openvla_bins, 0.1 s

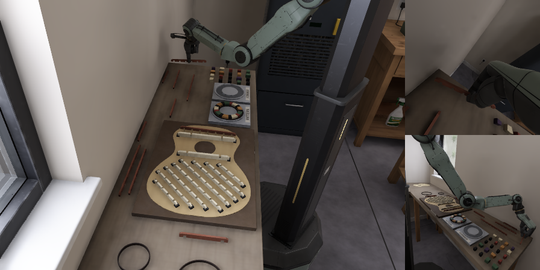R -76 -437 1873, -5 78 62, 9 -61 79, 0, tips 19 47 149, 22 67 151, 8 53 78, -14 50 70. Base. Camera 865, 5 -79 -61

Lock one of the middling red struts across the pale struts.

130 131 113 129 120 122 0 128 128 128 128 128 128 128 129 127 128 128 128 128 128 128
